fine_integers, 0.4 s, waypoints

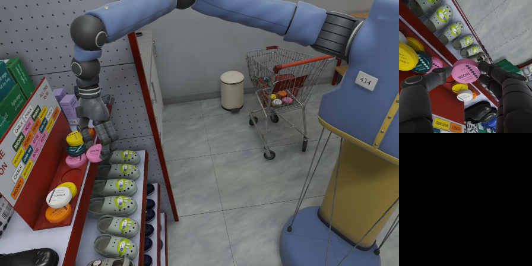R 922 -482 1190, 24 11 -97, -34 94 3, 58, tips 0 -41 176, 15 37 178, -15 42 178. Base. Camera 1002 258 1764, -42 -64 -64, -80 60 -8
92199,-48247,119047,-4878,28437,1058,5840,0,-4147,17632,1517,3691,17776,-1517,4194,17805,0,0,0

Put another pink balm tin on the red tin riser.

100725,-50472,117752,-4859,28253,1047,4363,0,-2897,17358,1517,2833,17599,-1517,3138,17680,0,0,-3
